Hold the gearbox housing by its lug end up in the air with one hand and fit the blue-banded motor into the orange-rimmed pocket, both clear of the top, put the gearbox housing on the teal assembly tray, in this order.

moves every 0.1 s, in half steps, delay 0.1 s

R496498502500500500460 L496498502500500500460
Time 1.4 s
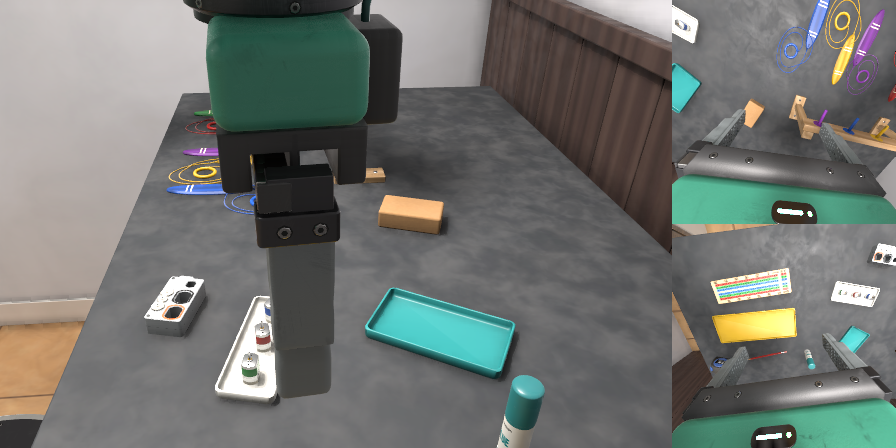C531 R493542303501600500483500599110e423502242 L498552448500600500483500599110e425510505

R495502509500506500460 L492502493499496503460
R495510522500516500460 L482508482498490505461
R491520542500532500460 L468520462495480513500
R486532564500548500472 L454530440493470521500
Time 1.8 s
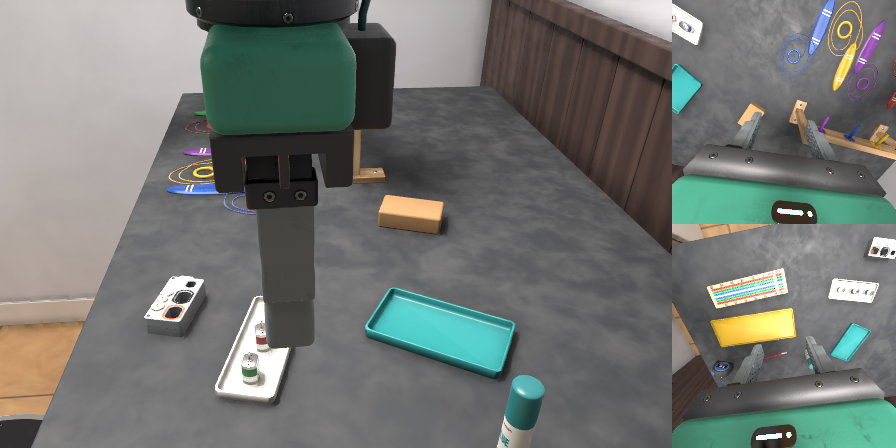C531 R493543306500600500492500600053e424502243 L496554445496600499477500597063e426511504

R485540576500558500500 L442536426490462525500
R484542581500562500500e539492535 L439538419488458526500
R484542583499564498500 L437542415484458527500
R484540583499564498500 L437540415483458526500
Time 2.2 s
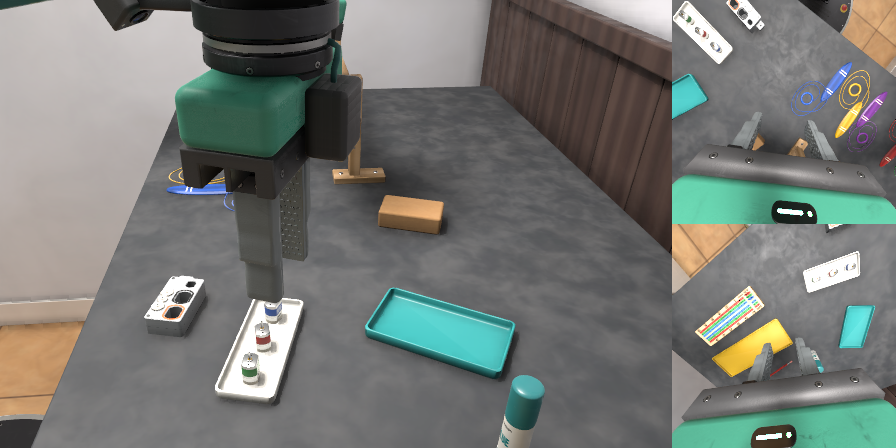C531 R490552322500600500534500594034e431501248 L484562428480597488451500587064e429517501

R484542583500564500500 L438540412481458525500
R483542579500564500500 L442538412477458522500
R484544581502564499500e546496554 L441538411476456520500e494552505
R484542581502564499500 L442536412476458518500e488552508
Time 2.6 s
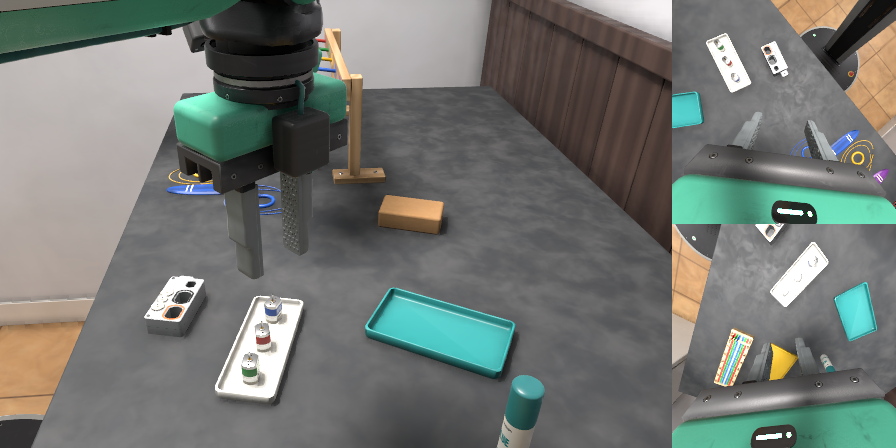C531 R487562340500600499574500567034e440501258 L471571409470589467426500567064e429528500

R484540581500564500500 L445540413473458517500e485558510
R484542581500562500500 L450546420471458514500e477568513
R484548578501564497500 L459558429470456512500
R486548573501564497500 L469568440471458509500
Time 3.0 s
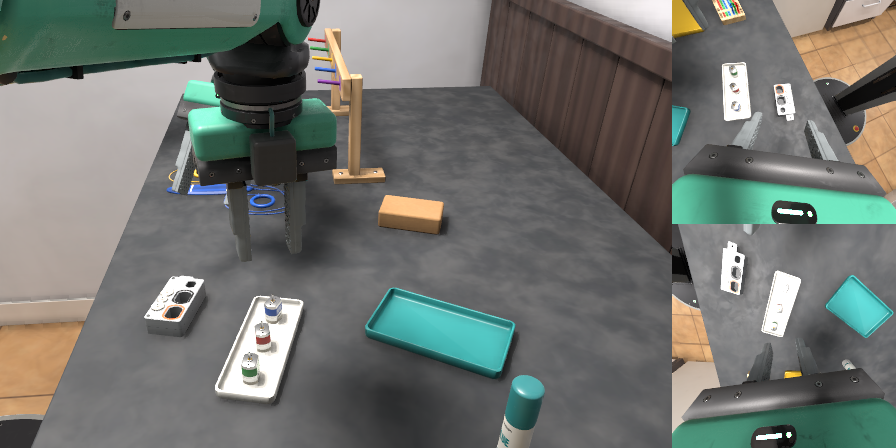C531 R484572358500600499597500526034e450500271 L460581391474577442409500541064e426540502

R486558564500564500500 L476570454475464508500
R489568552500562500500 L484560472481472502500
R491570537502554499500 L492542484489482501500
R493562528501544497500 L497522493494492501500
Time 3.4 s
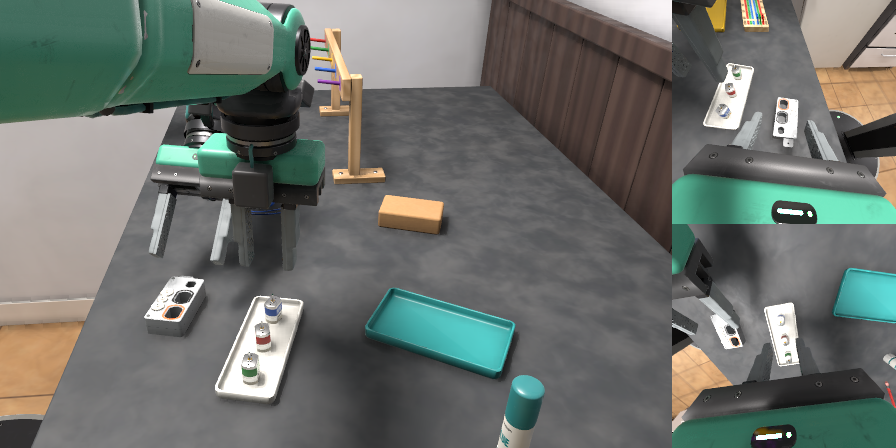C531 R482586371500600499598500479034e457504284 L456595382487566426402500517064e419554504

R496542515499528498500e512518525 L499508498
R497522508500512500500e506508513
R496506502
R497500499502500499500
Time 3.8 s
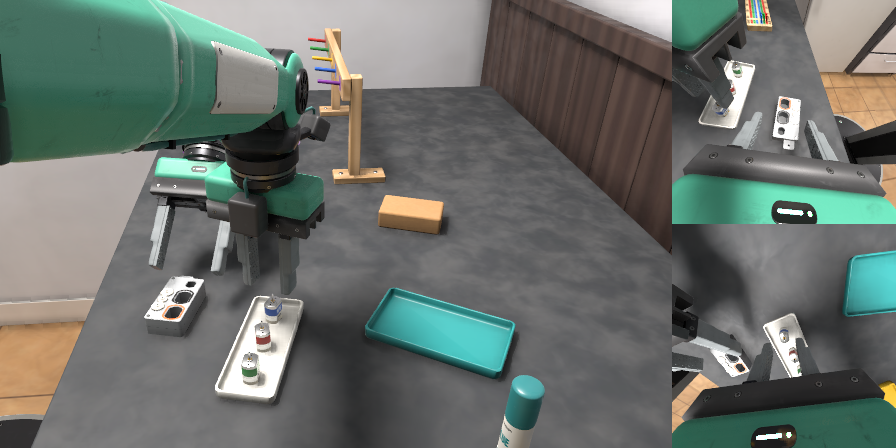C531 R482594374500600499593500462034e460509289 L456597381488564424401500515064e417557505

hold
R498498501
hold
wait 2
R496496500 L496496500
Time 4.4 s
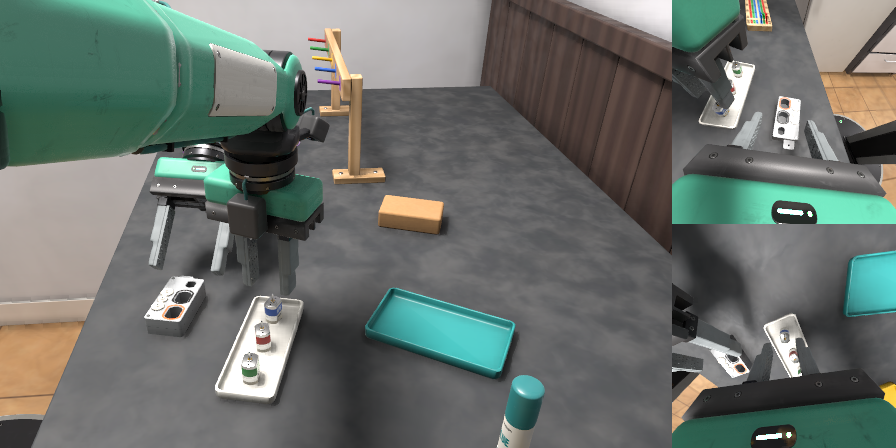C531 R482594374500600500593500462034e460509288 L456597381488564424401500515064e417557505

hold
hold
hold
R500508500500502500500 L493510499
R501518502 L488524499
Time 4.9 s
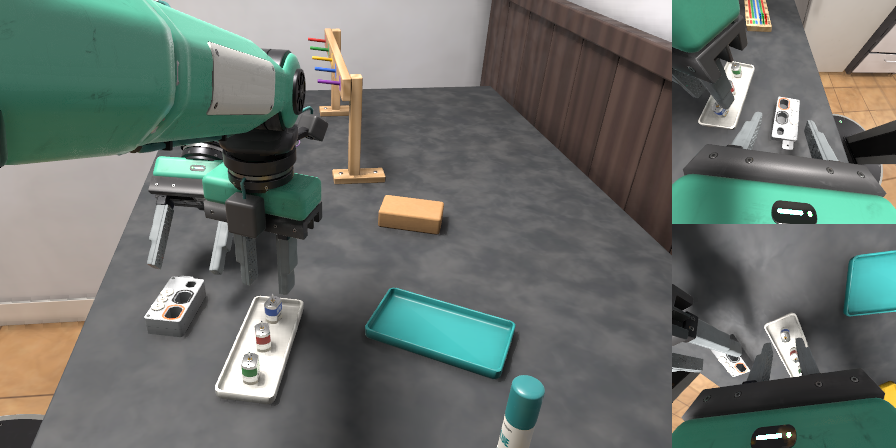C531 R482594374500600500593500462034e460509288 L455597381488564424401500515064e417558505

R501526502 L488536499
R501528502 L491538500
R500520500500502500500 L493528499
R499510498 L497514499
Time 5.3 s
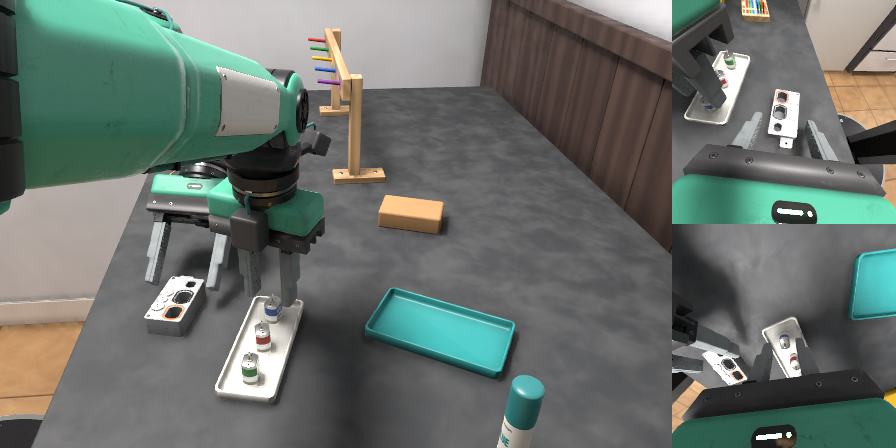C531 R482599374500600500592500462034e461512289 L454603381488564424401500516064e416561504

L500504500
hold
hold
R498498501500500500466 L498498501502500499460
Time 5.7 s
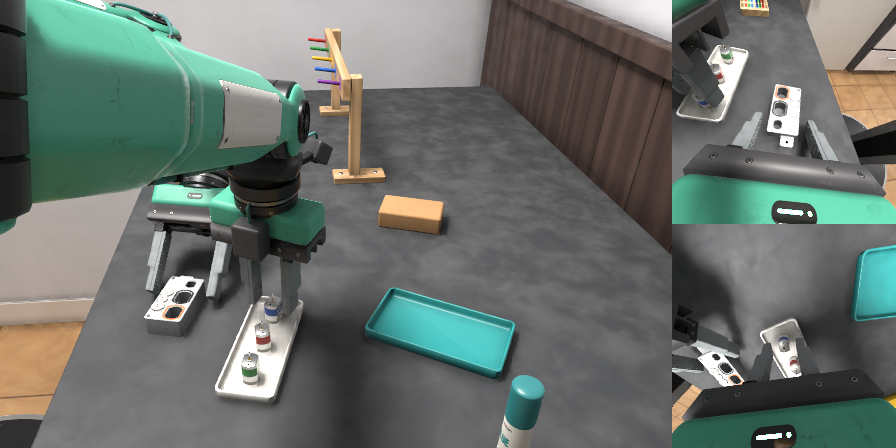C531 R482601374500600500592500461034e461513290 L453605381488564424401500516064e415562504

L497498499502500499460
L497498499499502498460
L498498501500500500490
L498498501500500500490
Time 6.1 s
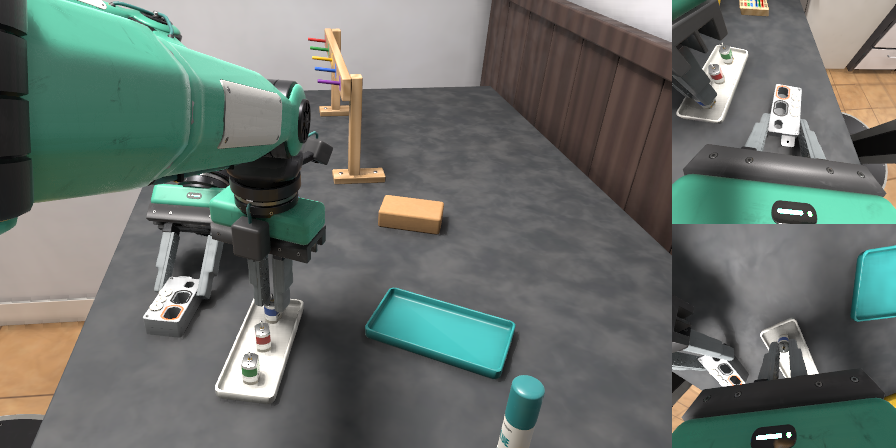C531 R482601374500600500592500461014e461513290 L453605381488564424401500516041e415562504

L497498499500500500490
hold
hold
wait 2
R498486501500504500500 L500490500499496498500
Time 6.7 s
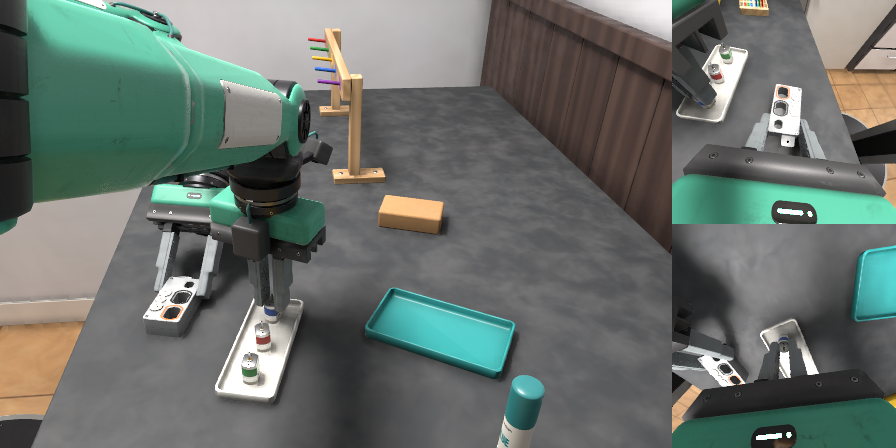C531 R482601374500600500592500461014e461513290 L453605381488565425401500516041e415562504

R498474501499512498500 L499480498499490498500
R497462499499526498500 L501472497500478500500
R496452500500540500500 L503468496500464500500
R494448501500552500500e496468500 L505468496500454500500
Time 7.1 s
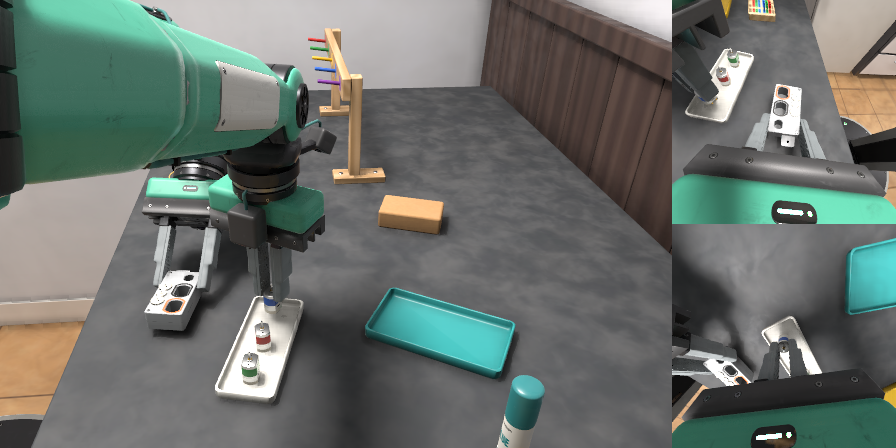C531 R482596374500600500587500452014e460510289 L454602381495565424400500507041e415559506

R491448500500558500500 L505470496500448500500
R488450499500558500500 L501474493498444501500
R488450499498558501500 L499476489498442501500
R488450499498560501500 L500478487499442498500
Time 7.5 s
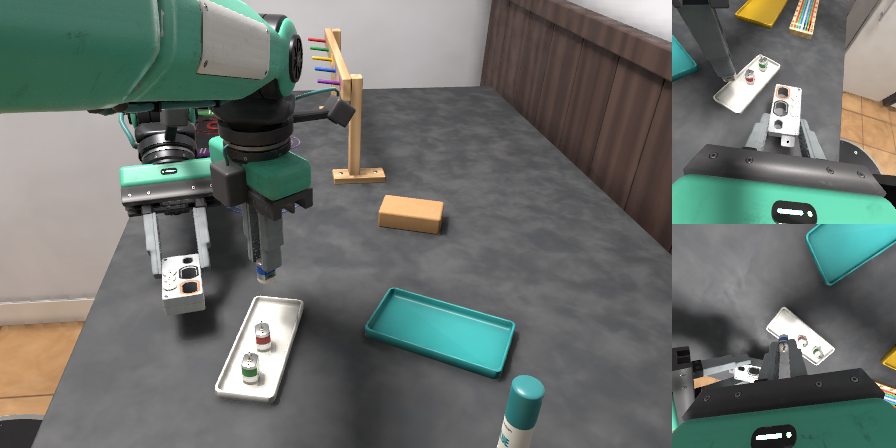C531 R481585374500600500561500420014e459503287 L455596380523565427405500470041e413559508

R486452498500560500500 L500480487499442498500
R479460497499560498500 L499480485500442500500
R473466495500558500500e491472495 L498482486500444500500e509560427
R471478496500548500500 L496486491500454500500e511542435
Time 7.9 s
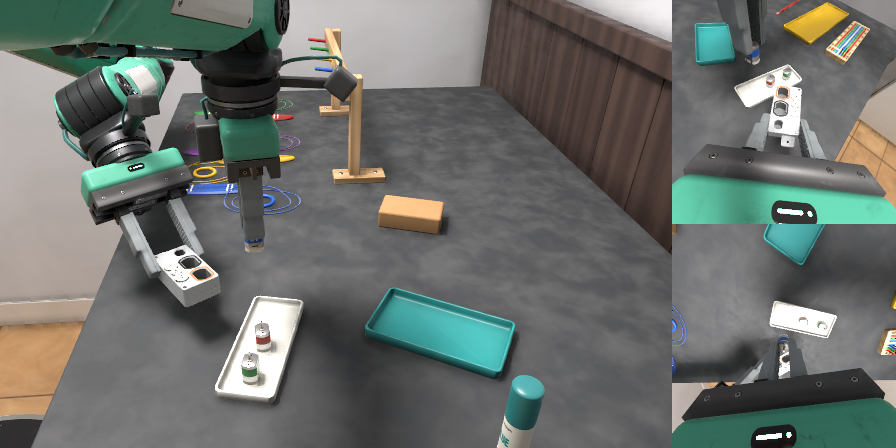C531 R478576374500600500520500402014e457498286 L455592377551564443425500433041e411574498

R471486496500538500500 L495488494500464500500e521512452
R471492499498534501500 L496490491500470500500e560448467
R470494497498536501500 L497490493500474500500e580404477
R464498495500542500500 L497492499502476499500e565416478
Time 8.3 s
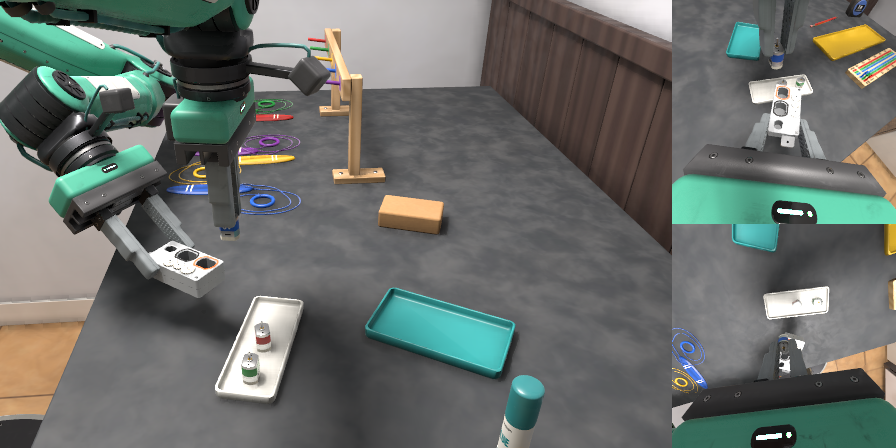C531 R472572373500600500488500401014e455493285 L454589375566564460448499414041e418575487

R465504497500540500500 L496494500500482500500e538450477
R474512497500526500500
R487516500500514500500
R494512501
